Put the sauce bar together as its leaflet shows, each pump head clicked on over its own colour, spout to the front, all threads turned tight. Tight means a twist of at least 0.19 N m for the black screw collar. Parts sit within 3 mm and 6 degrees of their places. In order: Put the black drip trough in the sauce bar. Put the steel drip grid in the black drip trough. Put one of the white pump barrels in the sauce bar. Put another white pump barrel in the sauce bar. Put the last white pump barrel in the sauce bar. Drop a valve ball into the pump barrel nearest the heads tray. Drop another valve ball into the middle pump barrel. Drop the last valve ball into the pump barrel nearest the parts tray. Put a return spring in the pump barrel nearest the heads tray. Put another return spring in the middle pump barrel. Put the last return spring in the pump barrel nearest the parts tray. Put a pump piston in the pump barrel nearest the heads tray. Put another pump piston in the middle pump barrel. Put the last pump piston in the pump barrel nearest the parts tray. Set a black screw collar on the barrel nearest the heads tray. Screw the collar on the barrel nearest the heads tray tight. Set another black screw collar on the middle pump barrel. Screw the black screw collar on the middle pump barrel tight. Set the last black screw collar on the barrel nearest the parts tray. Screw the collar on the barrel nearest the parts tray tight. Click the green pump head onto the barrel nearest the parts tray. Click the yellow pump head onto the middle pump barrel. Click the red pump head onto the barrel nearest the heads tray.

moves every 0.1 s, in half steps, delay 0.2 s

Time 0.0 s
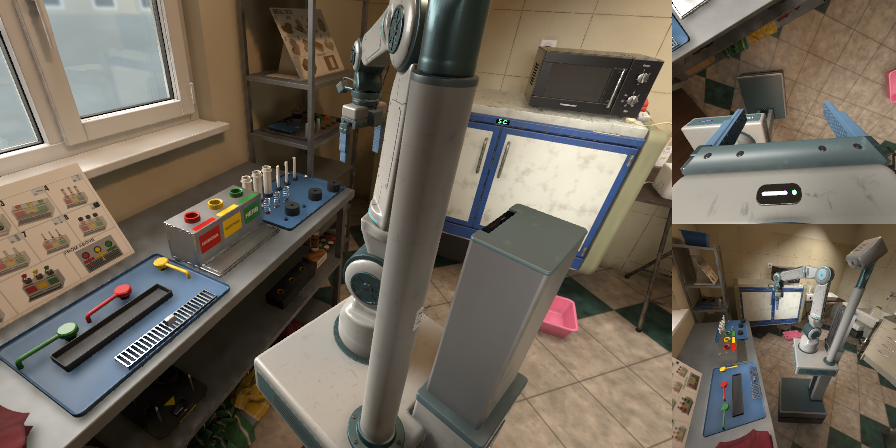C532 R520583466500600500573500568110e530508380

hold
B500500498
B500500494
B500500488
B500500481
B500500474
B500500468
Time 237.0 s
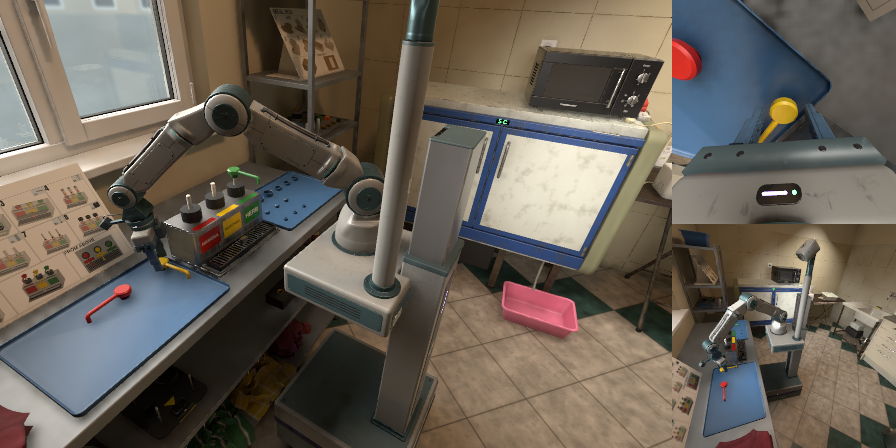C532 R380667455514599504476500597058e441555454

R501500502500500500460
R500500500500500500460
R500500500500500500460
R500498500500500500490
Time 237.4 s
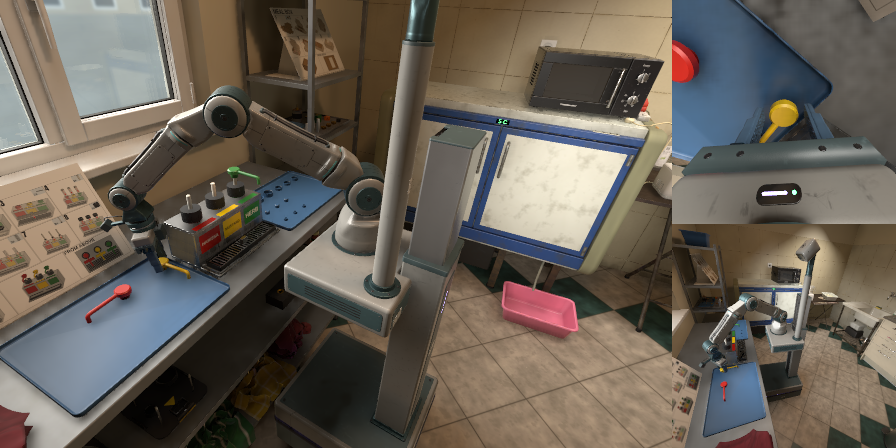C532 R380667455514599504476500597039e441555454

R500498500500500500490
R500500500500500500490
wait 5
R501474502
R501444502
R503414505
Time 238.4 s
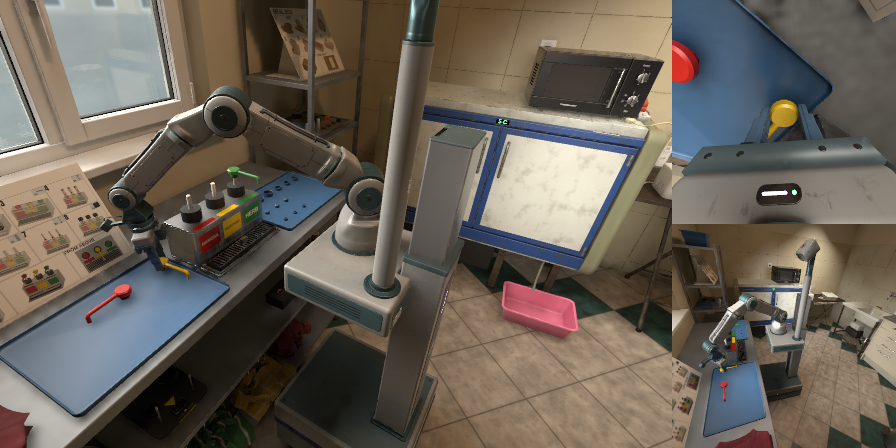C532 R380667455514599504476500597039e441555454

R508400509
R511392512
R512390514e542448501
R515392519
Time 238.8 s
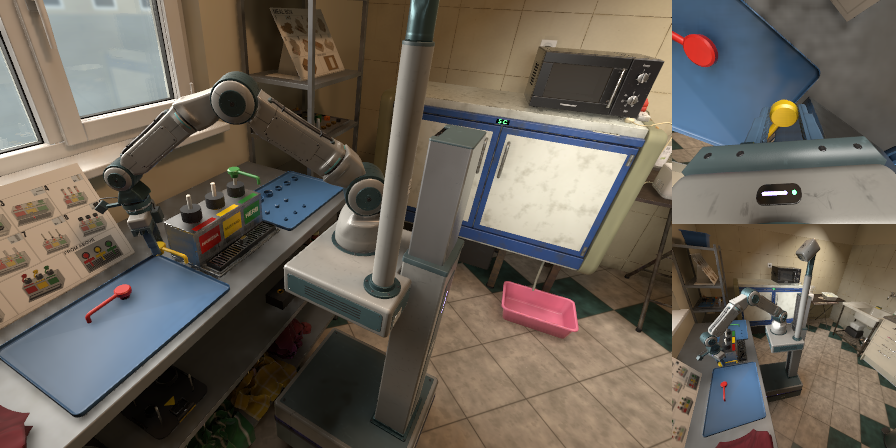C532 R381651456514599504476500597039e447546455

R519396524500502500500
R524398532
R530402537501502497500
R533406541501502497500
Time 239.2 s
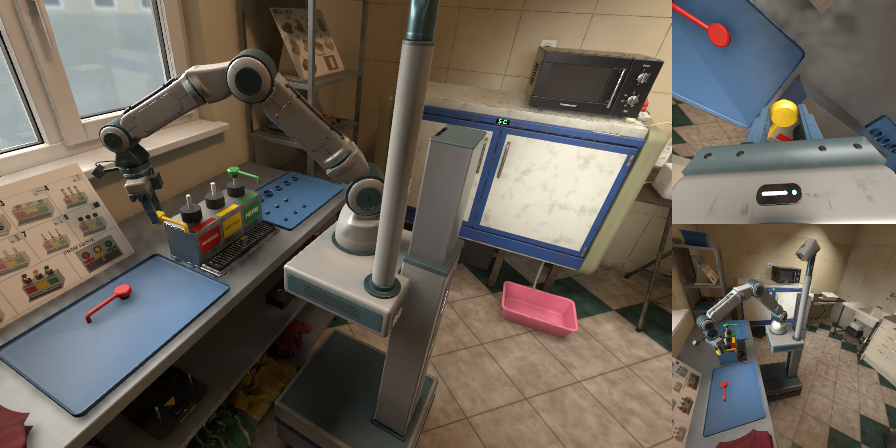C532 R385625461514599504477500597039e459532457

R534412542
R538436549500504500500
R544466554
R553488568502504499500
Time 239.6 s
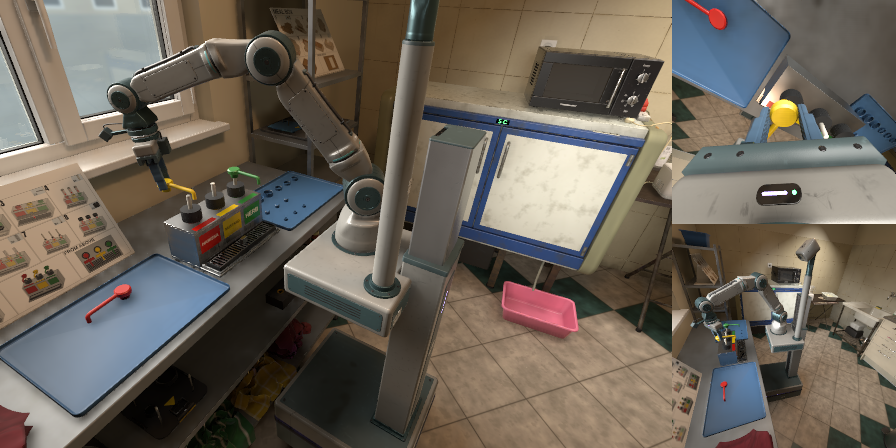C532 R391607468514599504478500597039e467526460

R563504578502504499500
R563526578500504500500
R555544569499504498500
R539546551
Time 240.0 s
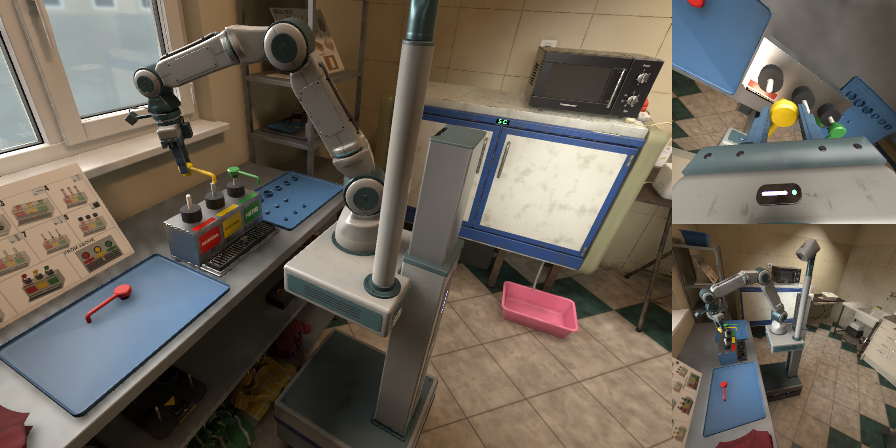C532 R402603482514599504481499598039e476520464

R524538532502502499500
R513522515
hold
hold
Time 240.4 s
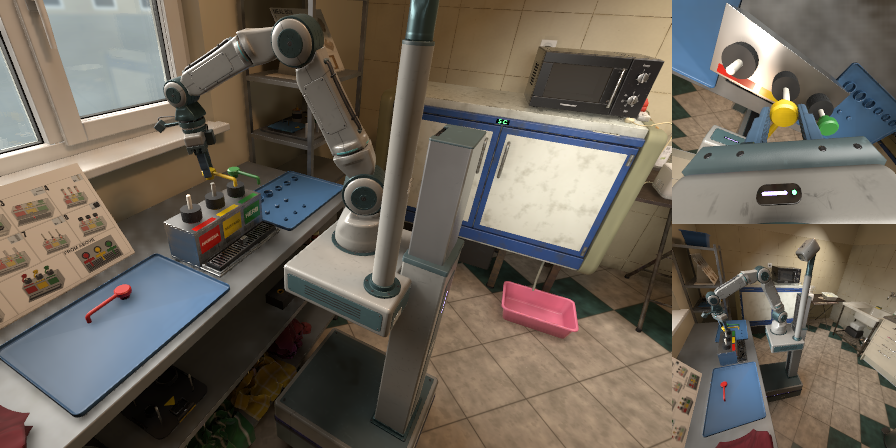C532 R411612494515599503483500599039e479518468

hold
hold
R500510500498500501500
R498520501
R498522501
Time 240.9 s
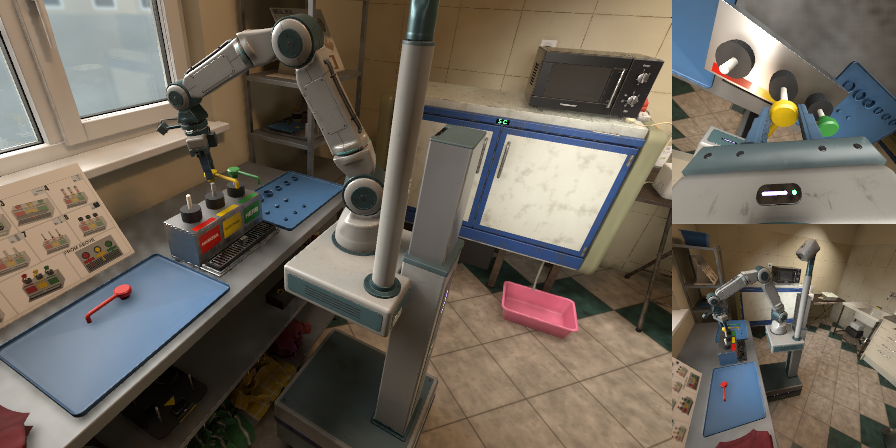C532 R412613494515599503483499599039e479518468

R500520500
R502520499
R500524500
R500526500
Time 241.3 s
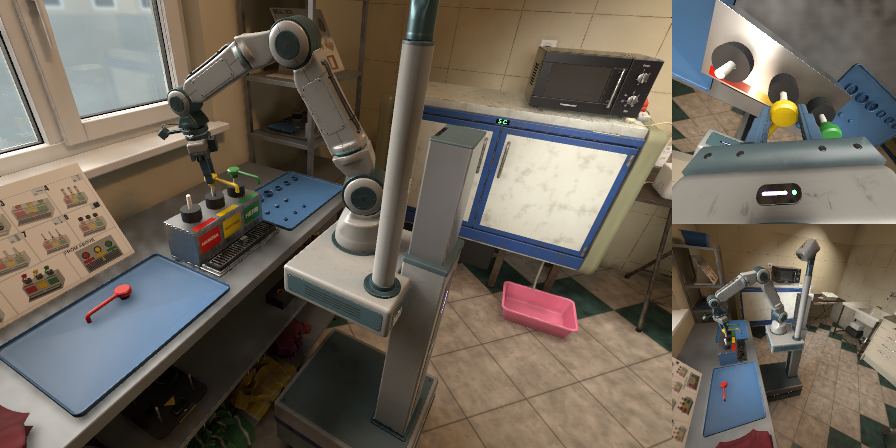C532 R412617494515599503483500599039e477519469

R500528500
R500522500
R500520500
R500508500499500498500
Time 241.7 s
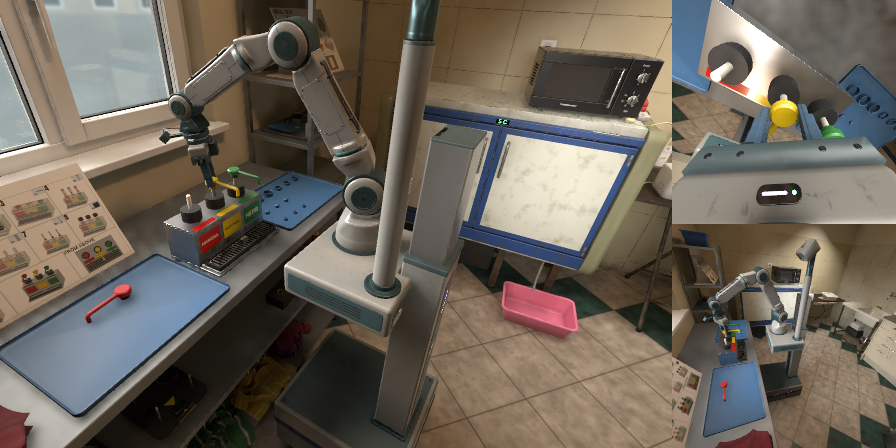C532 R412619494514599503483500599039e476520469

R498498501498500497500
R498498501498500497500
R501500502
hold
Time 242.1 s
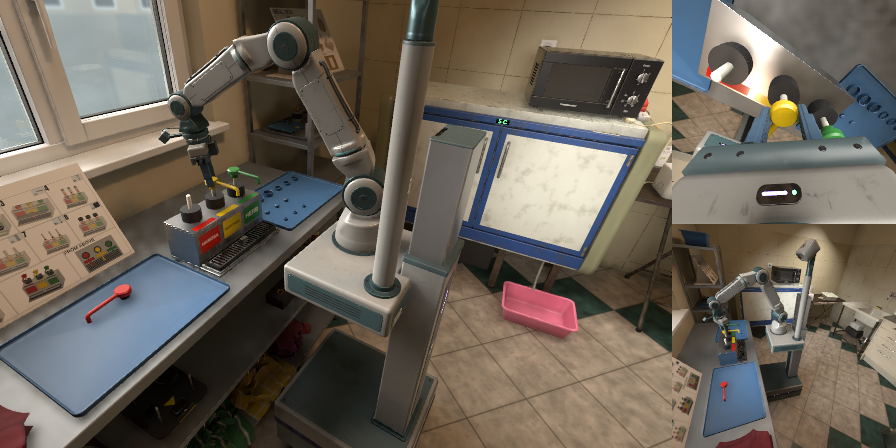C532 R411619494516599502483501599039e476520469

R500502500
R500502500
hold
R500502500500500500516
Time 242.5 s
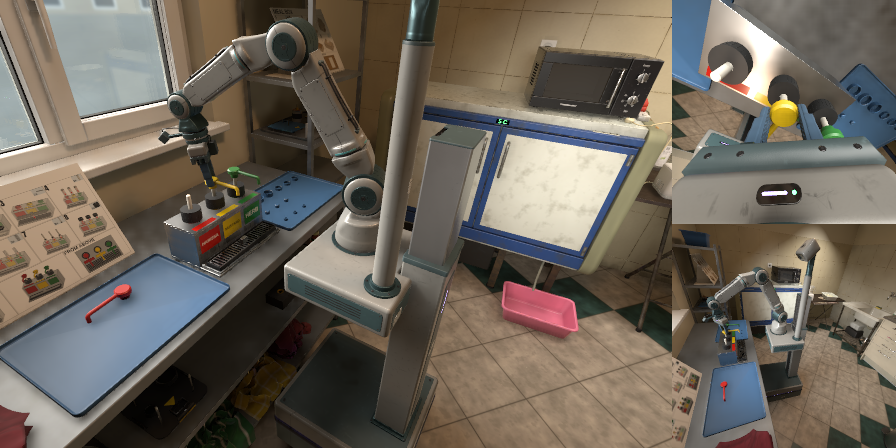C532 R411619494516599502483501599039e476520469

hold
hold
hold
R502496499
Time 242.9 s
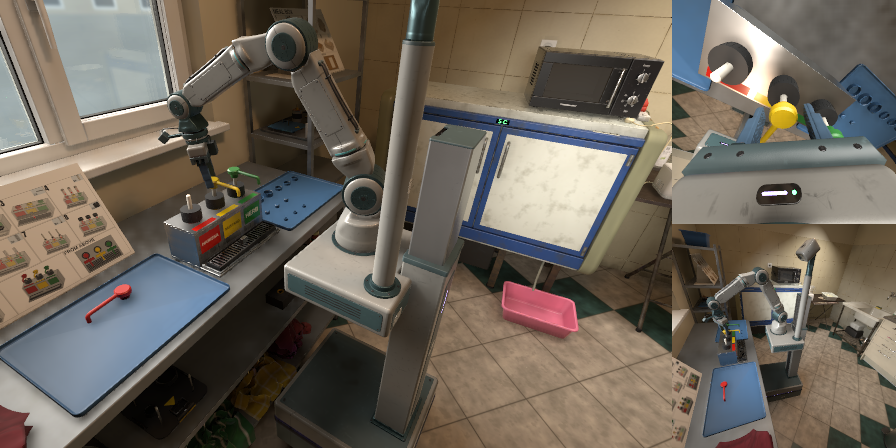C532 R411620494516599502483501599055e476520469

R499478498
R494460492500504500504
R481460469499526503500
R466472443499550503500
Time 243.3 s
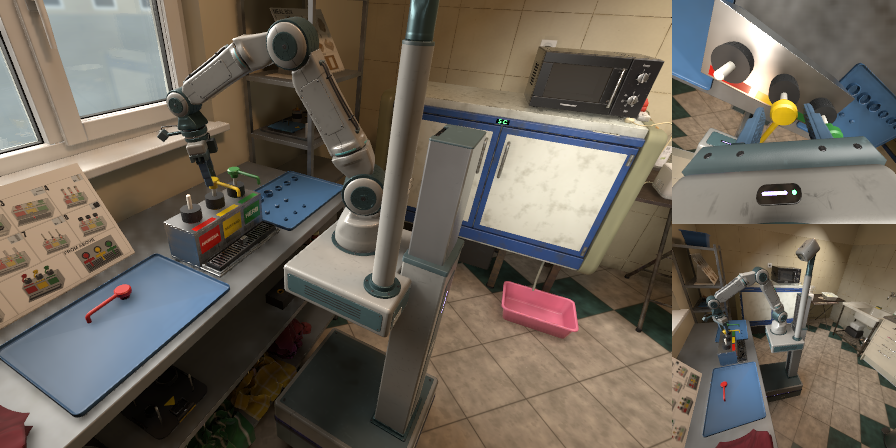C532 R411617494516599502483501599057e476520469

R453486421501568504500
R444498407502580506500e475512459
R442510404502584506500
R441520407502584506500
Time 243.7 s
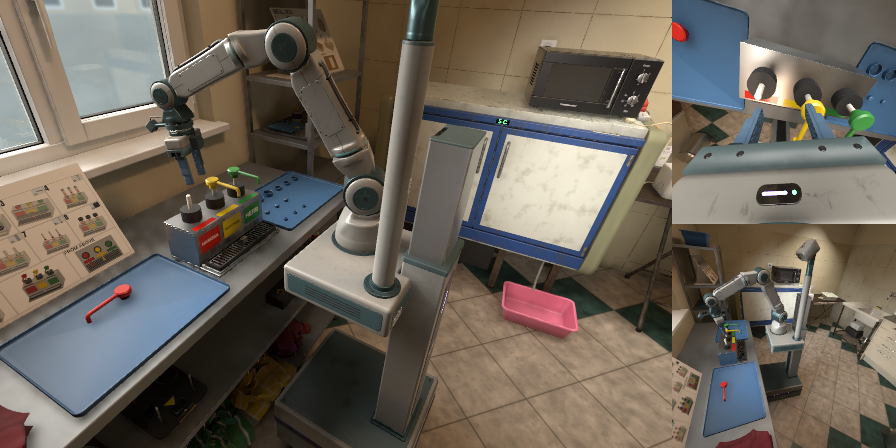C532 R402611478512599496531500595059e474521463

R443534413503580505500
R447546415505574504500
R450560420505568504500
R453570428502564503500
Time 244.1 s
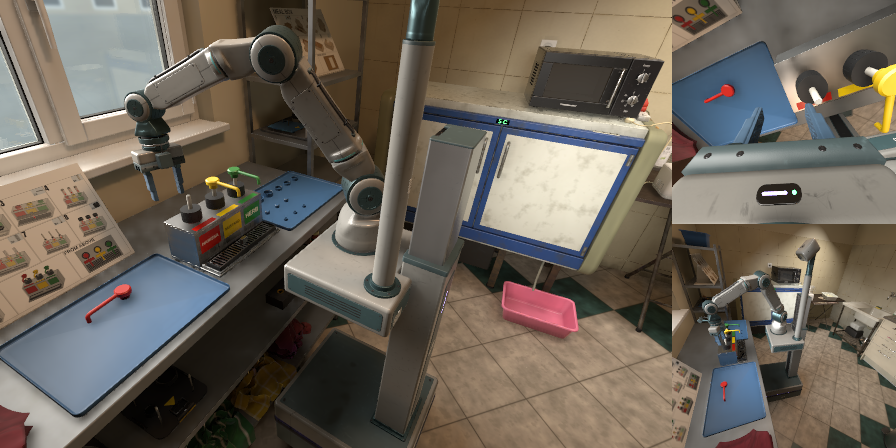C532 R391617461506600493575500567059e469524455

R457576433502562503500
R457578433504562502500
R458578432506562501500
R459578433506562501500
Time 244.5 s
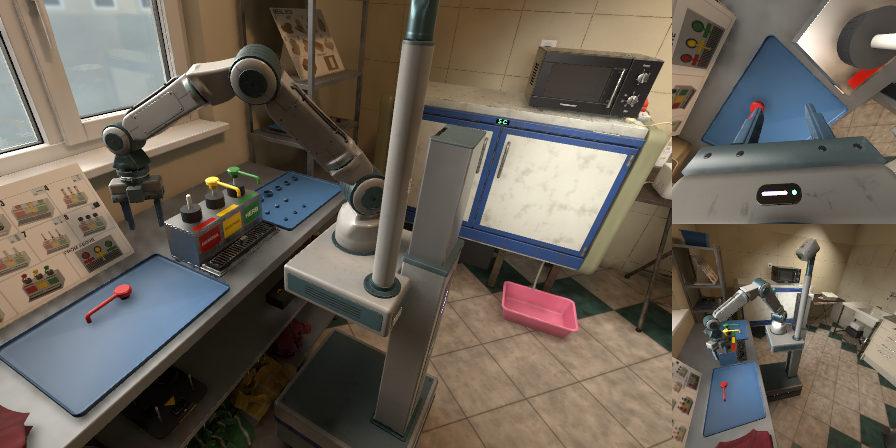C532 R380632445501600494597500524059e459533445

R460576435506562501500
R462572437504558499500
R469558448503546501500
R478542464501534502500
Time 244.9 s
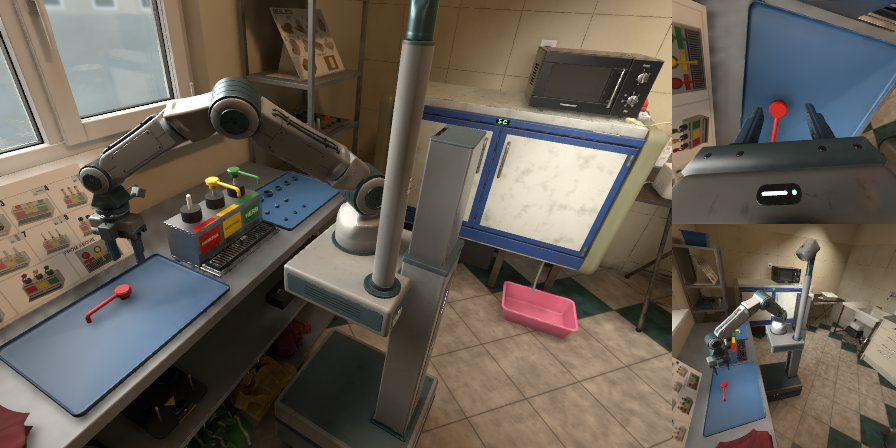C532 R371649431500600499598500478059e451547432

R490520482500518500500
R497506495500506500500
hold
hold
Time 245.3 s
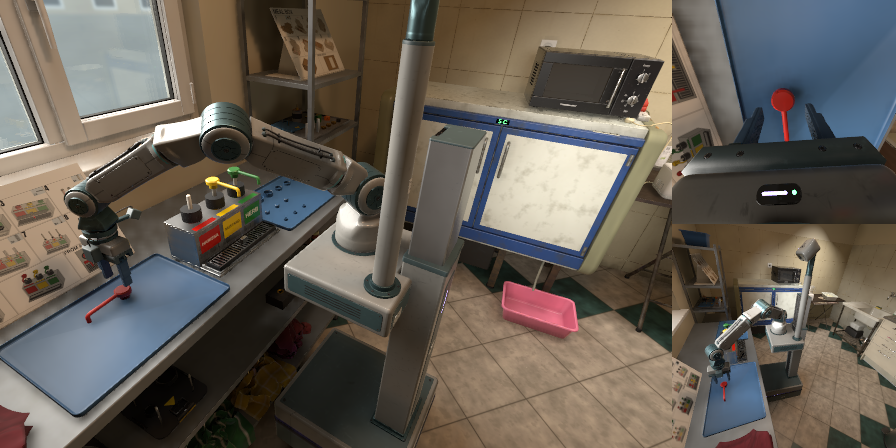C532 R367656424500600500591500459059e446558425

hold
hold
R499516503
R501532504
R501540504
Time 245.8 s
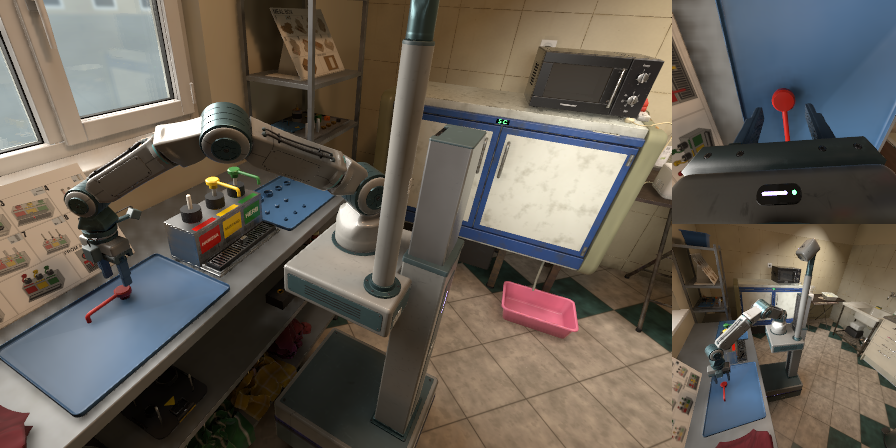C532 R367656424500600500591500458059e446558425

R502538503
R501534502
R502528499
hold
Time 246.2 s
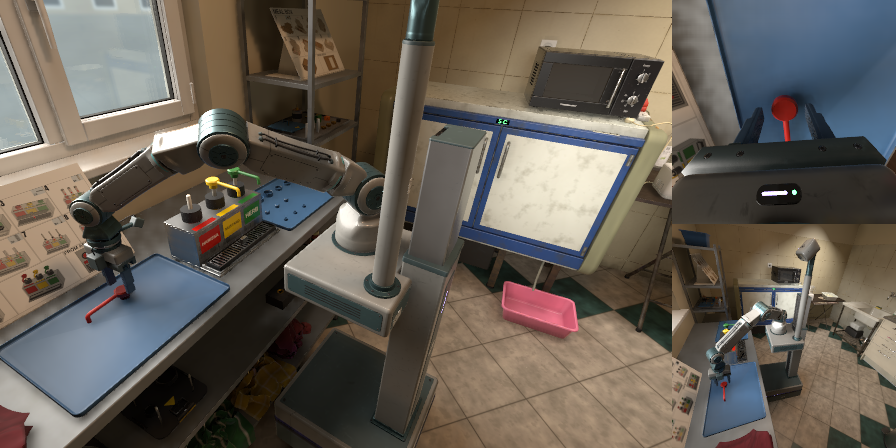C532 R367664425500600500591500458059e444562425

R500504500
hold
R500500500500500500460
R502500499500500500460
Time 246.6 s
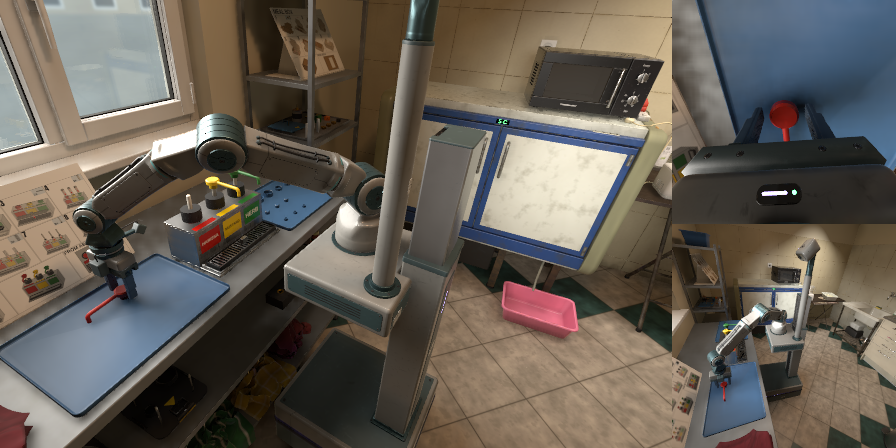C532 R367667425500600500591500459059e443564425

R500500500500500500461
R500500500
hold
hold
R501478502
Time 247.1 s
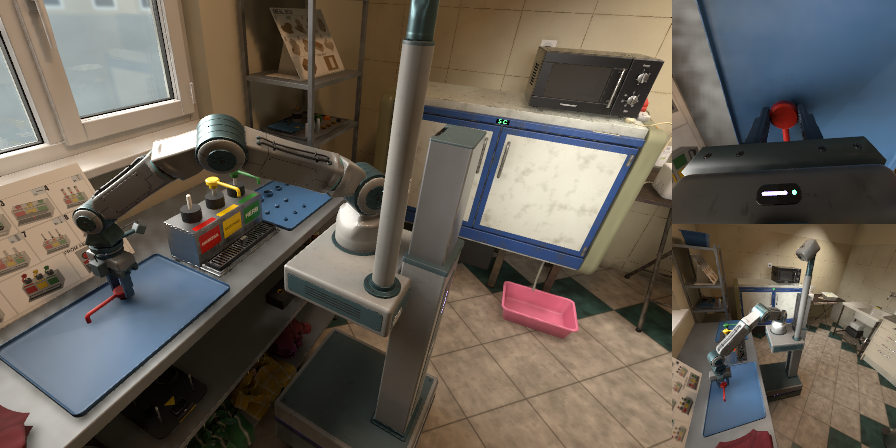C532 R367668425500600500591500458039e443564425

R505454507500496500500
R516438523500480500500
R527432540500462500500e527438522
R535428551500454500500
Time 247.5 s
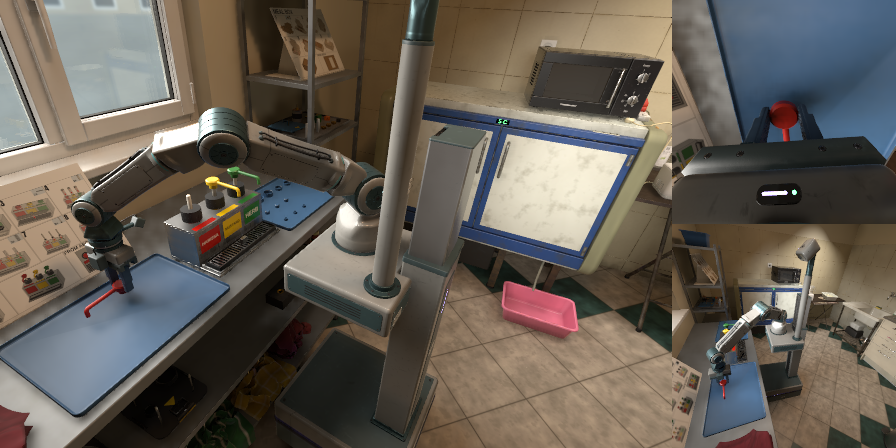C532 R368661426500600500592500461039e445561426

R538424556500450500500
R538422556500450500500
R537422557501450497500
R538424556501450497500
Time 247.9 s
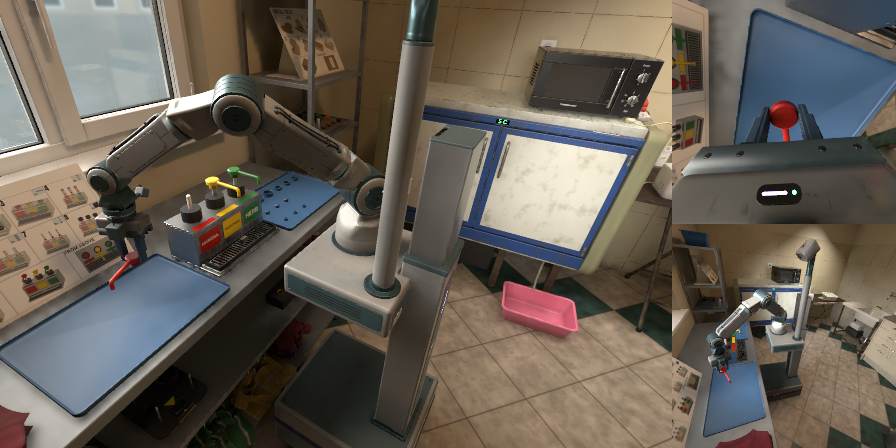C532 R377644438499600499600501500039e454542435

R538424556502450499500
R538424556500448500500
R539424558500448500500
R539428561500450500500
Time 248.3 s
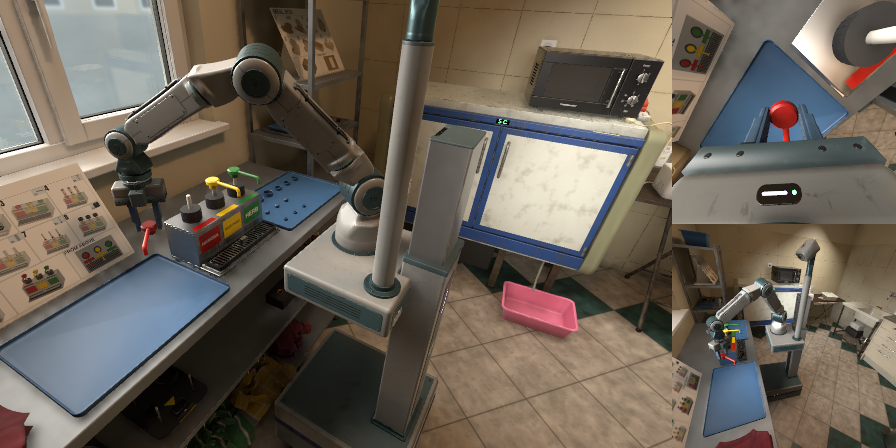C532 R385627450500600500593500538039e464530444

R542434561502450499500
R546454568501444497500
R547474569499440498500
R541494559500448500500
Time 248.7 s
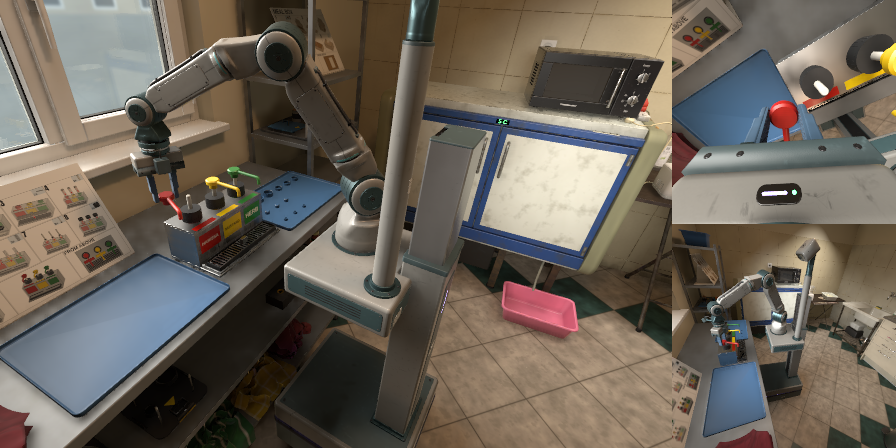C532 R394614464500600500571500571039e475521454

R528504541500462500500
R514506520502480499500
hold
R500500500
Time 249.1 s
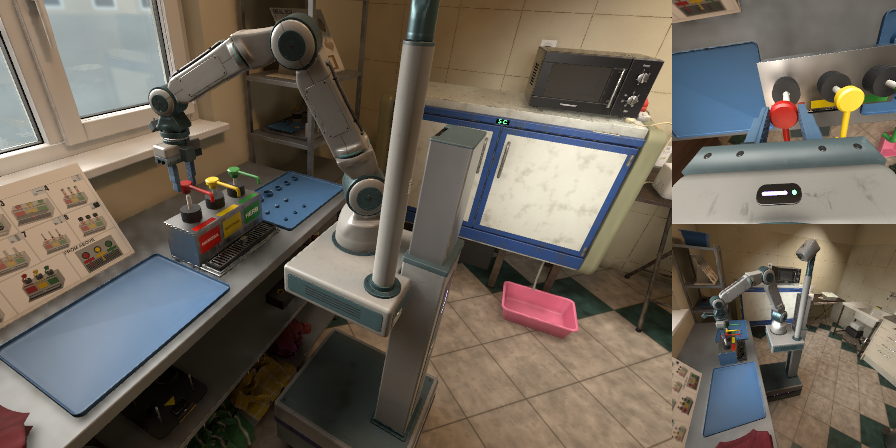C532 R401613473500600500548500588039e479518458

R500500500500500500500
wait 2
R498508501
R497520502
R498524501
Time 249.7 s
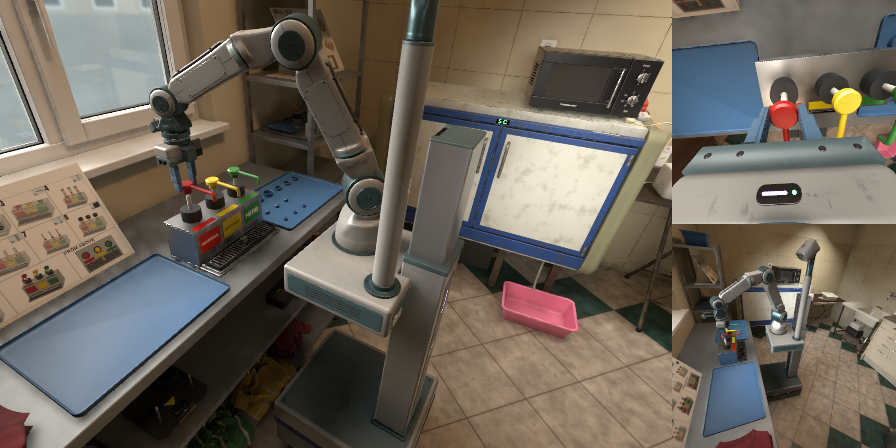C532 R401614473500600500547500588039e479518459

R500520500
R500518500
R500524500
R500526500
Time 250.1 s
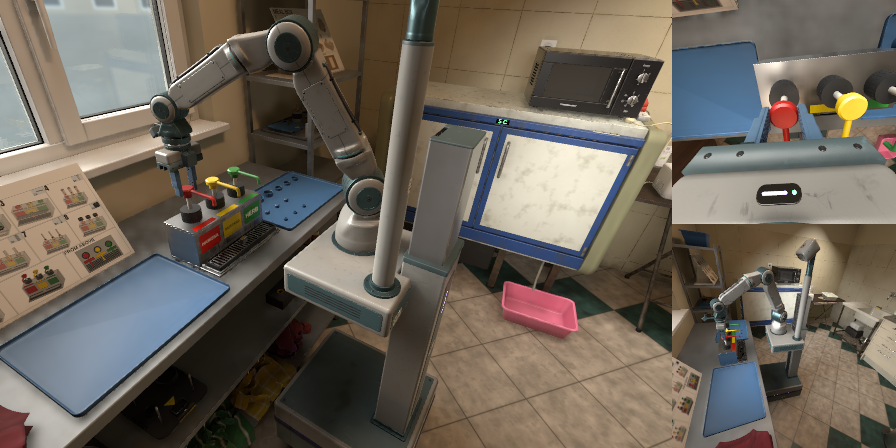C532 R400617473500600500547500588039e477519459

R502528499
R500522500
R500518500499500498500
R500506500498500497500
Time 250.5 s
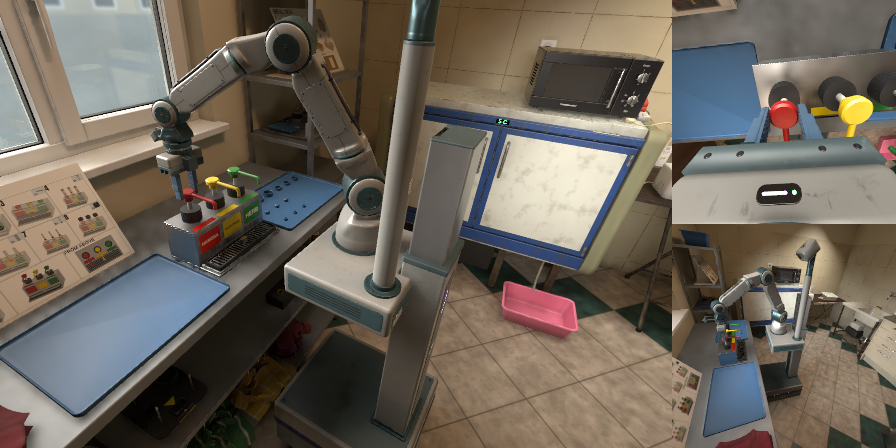C532 R400620473500600500547500588039e476520459

R500496500497500495500
hold
R501500502
hold
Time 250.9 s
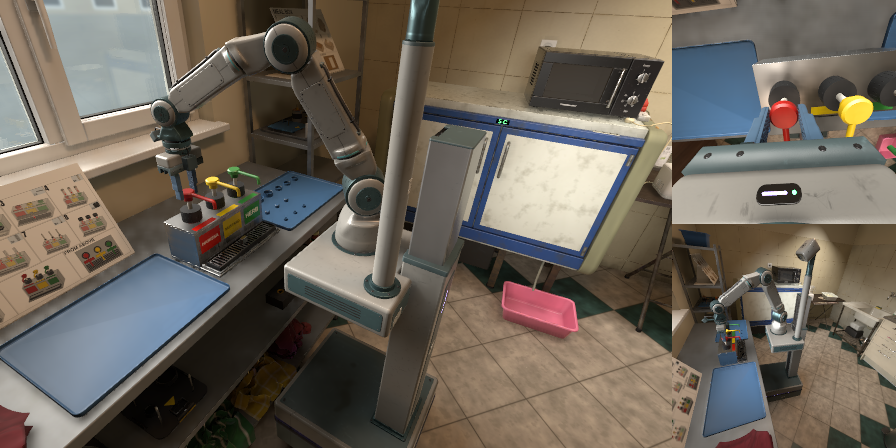C532 R400620473502600499547500588039e476520459

hold
hold
R500500500500500500515
hold
hold
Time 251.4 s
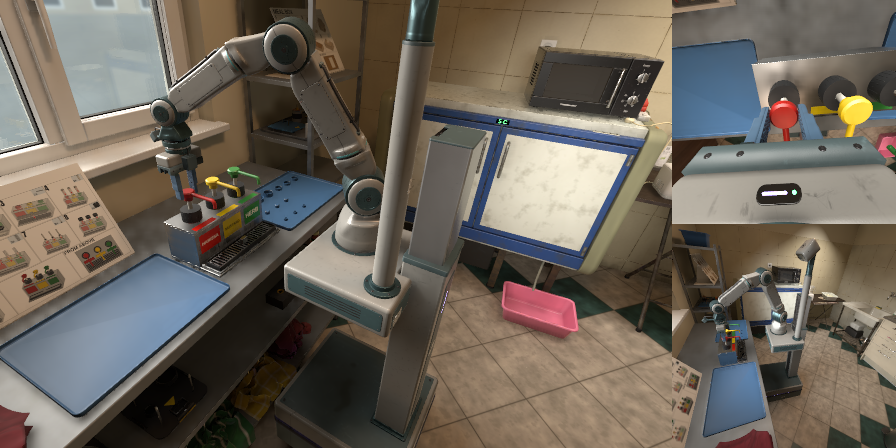C532 R400620474502600498547500588039e475520459

hold
R500488500
R500466500
R508442497
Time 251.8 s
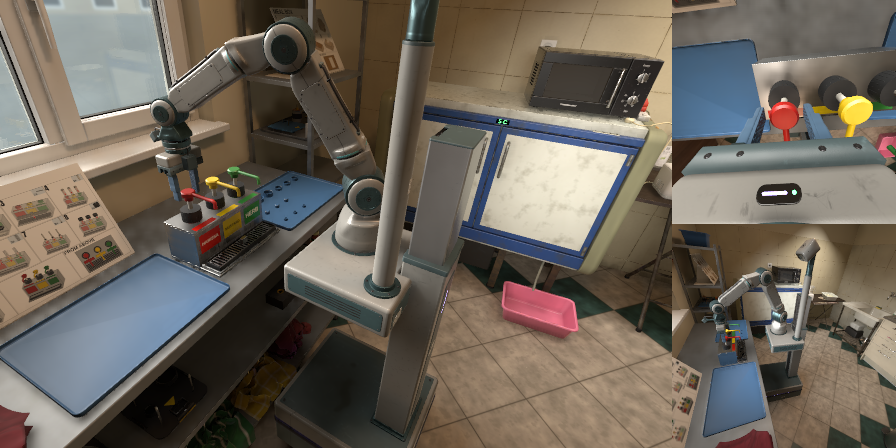C532 R400620474502600498547500588054e475520459

R520428491
R538428481500500500526
R559442469
R564460466
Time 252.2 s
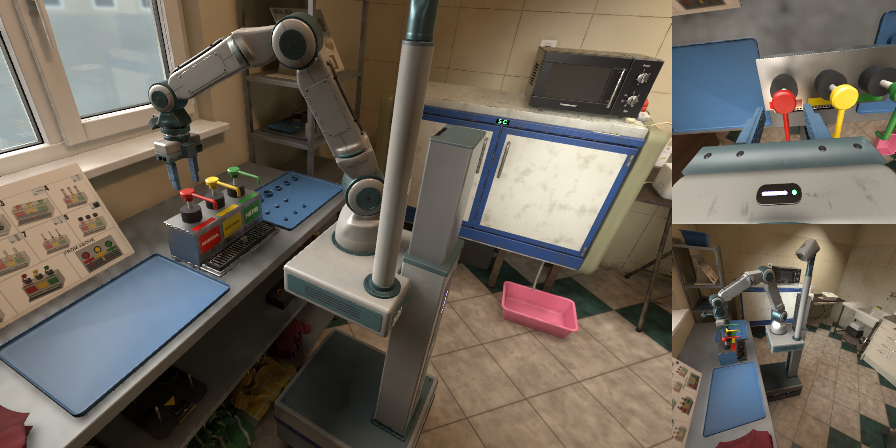C532 R403607472502600498547501588055e485515459

R552474474
R532486483
hold
hold
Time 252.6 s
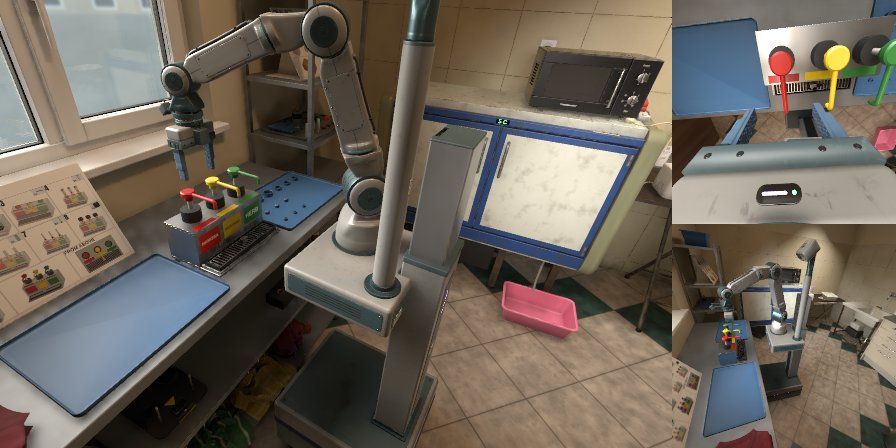C532 R415599466501600498547501588080e497511459

hold
R500500500
hold
hold
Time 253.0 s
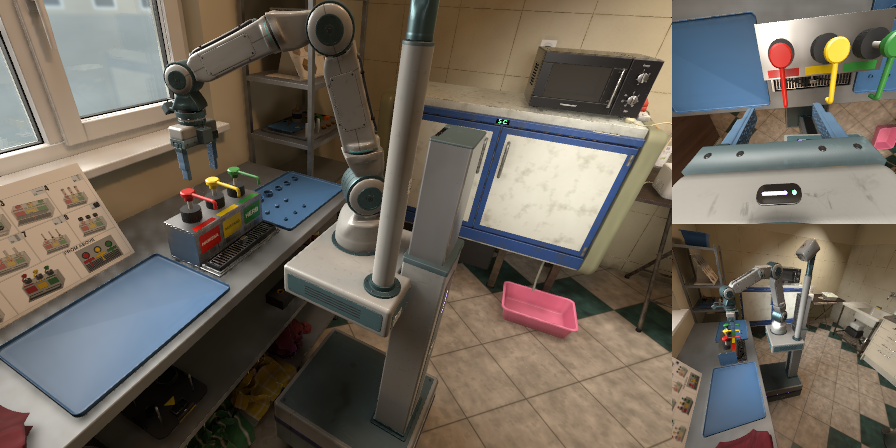C532 R416599465502600498547501588080e497511459

hold
hold
hold
hold
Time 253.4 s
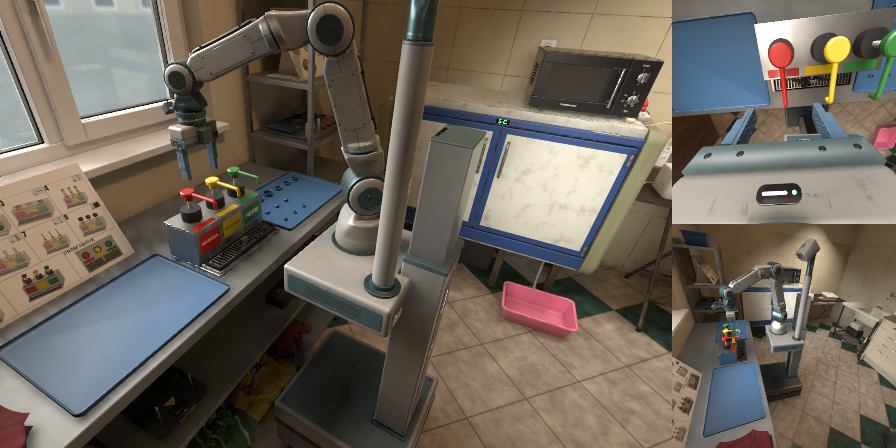C532 R416599465502600498547501588080e497511459

hold
hold
hold
hold
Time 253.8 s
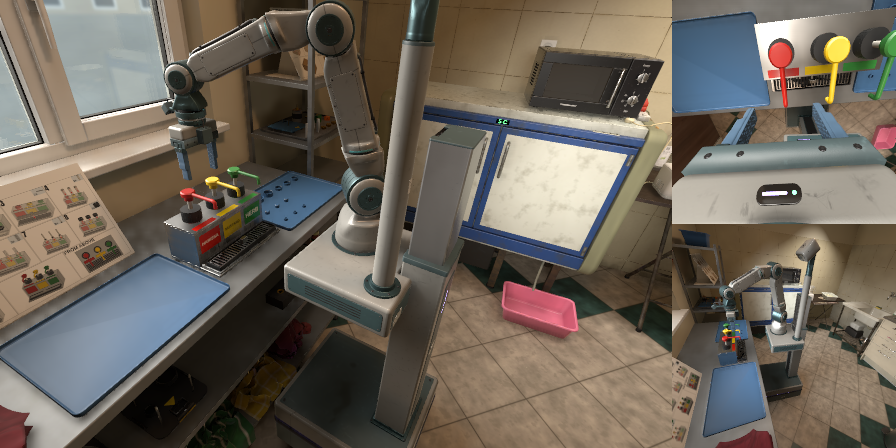C532 R416599465502600498547501588080e497511459

done
